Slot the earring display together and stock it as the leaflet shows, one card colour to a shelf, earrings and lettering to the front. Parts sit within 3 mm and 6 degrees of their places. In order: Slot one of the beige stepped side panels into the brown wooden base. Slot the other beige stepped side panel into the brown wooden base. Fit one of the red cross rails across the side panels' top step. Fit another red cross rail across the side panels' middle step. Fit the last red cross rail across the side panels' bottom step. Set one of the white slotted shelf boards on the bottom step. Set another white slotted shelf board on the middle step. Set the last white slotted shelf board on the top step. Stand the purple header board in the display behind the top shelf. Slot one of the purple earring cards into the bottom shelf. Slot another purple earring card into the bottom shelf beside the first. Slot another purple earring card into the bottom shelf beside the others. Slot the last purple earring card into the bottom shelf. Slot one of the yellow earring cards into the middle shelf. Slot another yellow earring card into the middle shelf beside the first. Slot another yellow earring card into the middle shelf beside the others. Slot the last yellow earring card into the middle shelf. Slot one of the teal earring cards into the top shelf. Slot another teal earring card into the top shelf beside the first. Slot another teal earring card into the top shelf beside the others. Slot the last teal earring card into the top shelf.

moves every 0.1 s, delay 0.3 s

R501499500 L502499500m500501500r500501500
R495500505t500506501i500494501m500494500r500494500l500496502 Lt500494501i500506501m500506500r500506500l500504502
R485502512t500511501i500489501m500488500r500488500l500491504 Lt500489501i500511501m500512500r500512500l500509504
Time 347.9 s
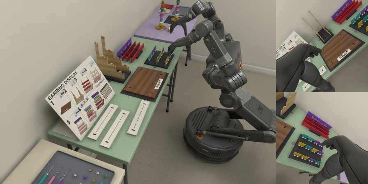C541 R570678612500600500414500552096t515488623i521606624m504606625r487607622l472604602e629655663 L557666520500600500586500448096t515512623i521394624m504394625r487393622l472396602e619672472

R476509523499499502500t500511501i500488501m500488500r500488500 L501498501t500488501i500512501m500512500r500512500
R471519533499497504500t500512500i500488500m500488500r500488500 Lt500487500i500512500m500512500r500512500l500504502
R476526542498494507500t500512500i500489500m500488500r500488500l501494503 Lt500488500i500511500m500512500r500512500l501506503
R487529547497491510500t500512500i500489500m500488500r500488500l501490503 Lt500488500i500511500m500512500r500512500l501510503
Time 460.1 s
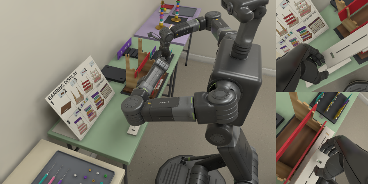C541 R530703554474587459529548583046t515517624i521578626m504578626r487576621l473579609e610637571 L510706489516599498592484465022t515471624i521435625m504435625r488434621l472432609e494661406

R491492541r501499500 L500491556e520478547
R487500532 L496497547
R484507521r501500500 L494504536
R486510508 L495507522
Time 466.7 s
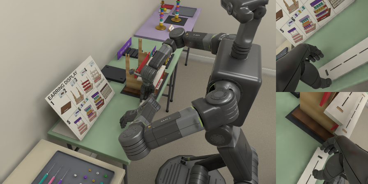C541 R504730500479592467526538589060t515509624i521584625m504584625r488585621l473587609e557653547 L489735451499600500595501468064t514493624i521413626m504414625r488413622l472411609e494663369

R501499500 L505507499
L509515497500499500500
L508518497
L504515498
L501508500
L501503500
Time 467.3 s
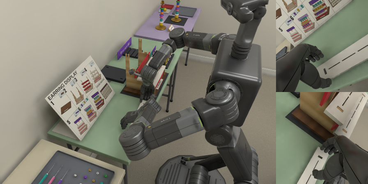C541 R504730500479592467526537589060t515509624i521584625m504584625r488585621l473587609e557653547 L490738451499600500595501468064t514493624i521413626m504414625r488413622l472411609e494665370

hold
hold
hold
Lt501500500
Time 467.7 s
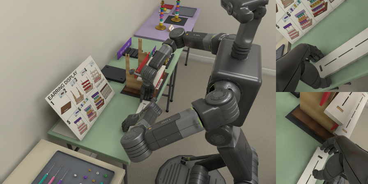C541 R504730500479592467526537589060t515509624i521584625m504584625r488585621l473587609e557653547 L491742450499600500595501469064t515493624i521413626m504414625r488413622l472411609e496668370

L500500499
Lm500499500
hold
L500500500
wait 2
Lt500495500i500504500m500505500r500505500l500505500
hold
Lt500495500i500504500r500505500l500504500
Lt500495500i500505500m500505500r500505500l500504500
Lt500495500m500505500r500505500l500505500
Lt500495500i500505500m500505500r500505500
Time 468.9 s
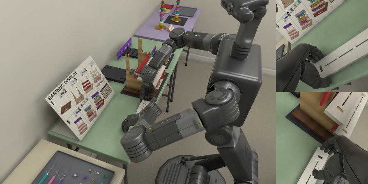C541 R504730500479592467526537589060t515509624i521584625m504584625r488585621l473587609e557653547 L491742450499600500595501469059t515491624i521416626m504417625r488417622l472416609e496668370

Lt499500500i500505500m500499500r500505500l500504500
Li500505500m500499500r499500500l500505500
Li500505500r500499500
Lt500499500i500501500r500501500l500502500
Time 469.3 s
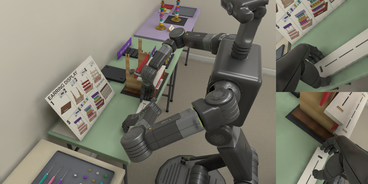C541 R504730500479592467526537589060t515509624i521584625m504584625r488585621l473587609e557653547 L491742450499600500595501469052t515489624i521421626m504422625r488422622l472421609e495668370

Lt501493500i500503500m500502500r500501500
Lt501487499i500506499m500503499r500502500
Lt501483498i500508498m500504499
Lt501485498r500503499
L499500495t501484498i499509499m500504500l500501500
L496499487e501495488
L495499484t500485498e501493485
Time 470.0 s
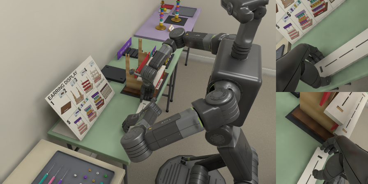C541 R504730500479592467526537589060t515509624i521584625m504584625r488585621l473587609e557653547 L491742450499600500595501469050t515488624i521423625m504422625r487423622l472425609e496668370

L498499489e501496491
Le500499497
hold
hold
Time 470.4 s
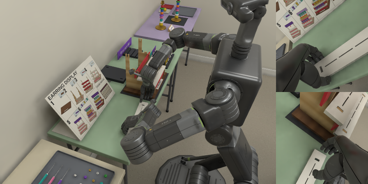C541 R504730500479592467526538589060t515509624i521584625m504584625r488585621l473587609e557653547 L490742447499600500595501469049t516487624i521423625m504423625r487423621l472426609e496666366

Lt499489499i500507499m500503499r500502500
Lt500496500i500502500m500501500r500501500
Lt500501500i500499500m500499500r500499500l500499500
Lt500501500i500498500m500498500r500498500l500498500
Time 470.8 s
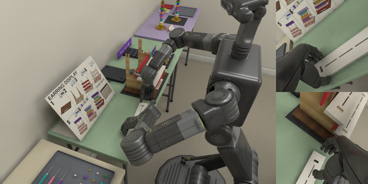C541 R504730500479592467526537589060t515509624i521584625m504584625r488585621l473587609e557653547 L489742446499600500595501469049t516487624i521423626m504423625r487423621l472426609e496666365

Lt500501500i500498500m500498500r500498500l500497500
Lt500502500i500498500m500497500r500497500l500497500
Lt500505500i500493500m500494500r500493500l500493500
Lt500504500i500492500l501491500
Lt499501500
Li500499500
R501498500 L501497500i500501500m500499500l500497500
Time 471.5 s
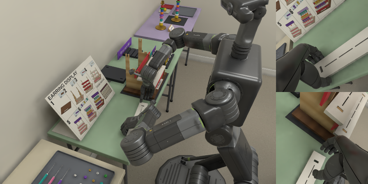C541 R504730500479592467526537589060t515509624i521584625m504584625r488585621l473587609e557653547 L489742446499600500595501469057t516491624i521419626m504419625r487419621l472421609e496666366

R502494500 L502485499
R503490499500499500500 L502473495500500499500
R505493498 L501470479500500493500e500475473
R505500498 L500476463500500488500e506470457
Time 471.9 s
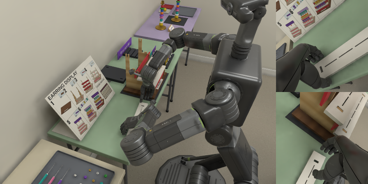C541 R504730500479592467526537589060t515509624i521584625m504584625r488585621l473587609e557653547 L490741446499600500595501469063t515492624i521414626m504415625r487415621l473413609e496666366

R504505499 L497488460500500488500e510475456
R502505499 L496499468501500491500e511484466
R501503500 L496505482500500495500e507494482
R501502501 L499505494
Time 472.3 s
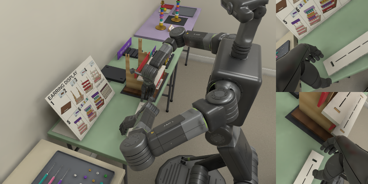C541 R506729499479592467526537589060t515509624i521584625m504584625r488585621l473587609e558652548 L490731436509600500595491469063t515492624i521414626m504415625r487415621l473412609e496658356

R501502501 L501504500
L501501501500500500500
hold
hold
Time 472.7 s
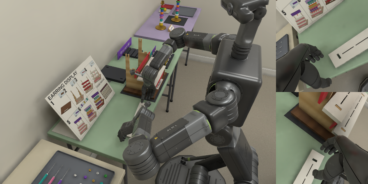C541 R506730499479592467526537589060t515509624i521584625m504584625r488585621l473587609e558653548 L489733430516599500594485469062t515492624i521414626m504415625r487415621l473412609e499654347

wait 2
Rt500495500i500505500m500505500r500505500l500505500 Lt500494500i500505500m500506500r500506500l500505500
Rt500490500i500510500m500510500r500510500l500509498 Lt500489500i500510500m500511500r500511500l500510500
Lt500488500i500511500m500512500r500512500l500510500
Lt500489500i500512500m500512500r500512500l500510499
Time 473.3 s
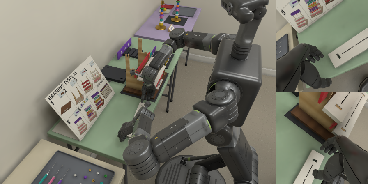C541 R506731499479592467526537589060t515509624i521584625m504584625r488585621l473587609e558654548 L489734430516599500594485469062t515492624i521414626m504415625r487415621l473412609e499654347

Lt500490500i500512500r500507500l500510500
Lt500492500i500506500m500505500r500505500l500504500
Lt500497500i500504500m500504500r500503500l500505500
Li500502500m500501500
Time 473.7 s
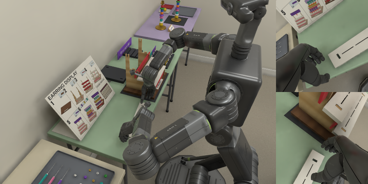C541 R506731499479592467526537589079t515499624i521594625m504594625r488594621l473595607e558654548 L489734430516599500594485469034t515478625i521428626m504430625r487430621l473426609e499654347

Lt501493498i500506499m500503499
Lt500498500i500501500m500501500
hold
hold
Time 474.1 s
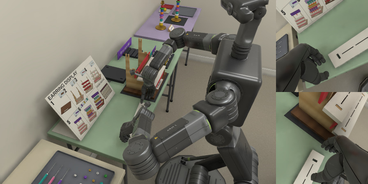C541 R506731499479592467526537589080t515499624i521594625m504594625r488595621l473596607e558654548 L489734430516599500594485469024t515473625i521434626m504434625r487433621l473432609e499654347

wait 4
R499502498503499499500 L502503500500499500500
R496508495509498498500 L505511501500498500500
R495514493510497497500 L506516501500497500500
R496516494508498498500 L505516501
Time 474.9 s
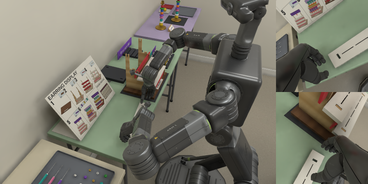C541 R506731499479592467526537589080t515499624i521594625m504594625r488595621l473596607e558654548 L489734430516599500594485469022t515472625i521435626m504435625r487434621l473432609e499654347

R499514497 L502511500
R501510499 L501507500
R502506501500500500500 L501503501
hold
